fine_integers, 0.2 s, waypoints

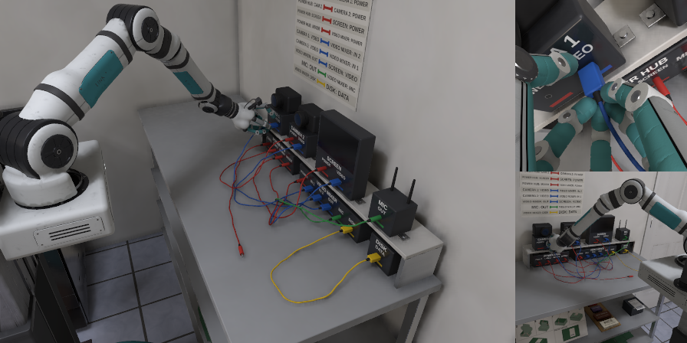R 738 392 152, 84 0 -55, -55 2 -84, 29, tips 0 -45 147, 12 -3 148, 6 9 148, -7 10 149, -12 -3 148. Base. Camera 207 -767 755, 33 78 -53, 92 -39 0
73849,39230,15229,-15995,16342,-8635,2912,0,-4450,14697,1164,-292,14839,595,934,14788,-726,968,14876,-1215,-267,14842,0,0,0

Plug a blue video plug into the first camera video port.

73720,39255,15269,-15997,16347,-8632,2612,0,-4387,14700,513,-87,14436,544,785,14739,-576,818,14776,-616,-119,14543,-19,-2,4
